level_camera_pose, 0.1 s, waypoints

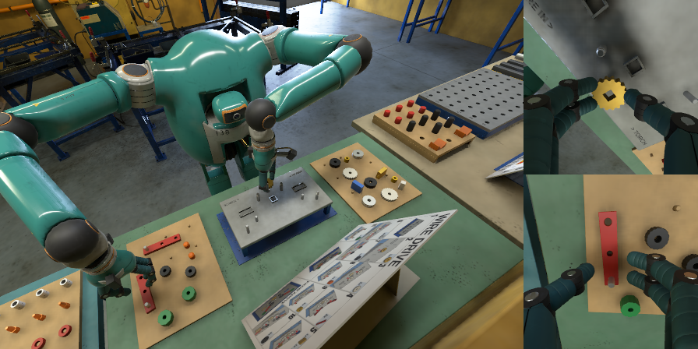R -351 589 193, 0 100 0, 84 0 55, 34, tips 0 -26 146, 12 25 146, -12 25 146. L -25 540 462, 0 100 2, -18 2 -98, 27, tips 0 23 145, 12 -22 146, -12 -22 146. Base. Camera 650, -5 74 67, 100 7 0
R412647298500600500584500555034t500500500i500500500m500500500 L494635366500600502482502402027t500500500i500500500m500500500 B500500500

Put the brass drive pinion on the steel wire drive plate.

R412647298500600501584500554034t500499500i500499500m500499500 L494637366500600502482502402013t500488496i500509497m500510497 B499500500
